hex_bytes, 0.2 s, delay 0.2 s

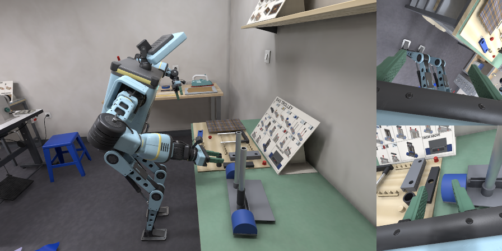R 109 511 767, 91 35 21, 22 1 -98, 44. L -102 446 1650, 22 81 -54, 31 -58 -75, 110. Base. Camera 1403, -3 40 91, 100 7 0

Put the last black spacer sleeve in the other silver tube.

7C16FA8678DE8367BC9A1800800800800800800000800800800
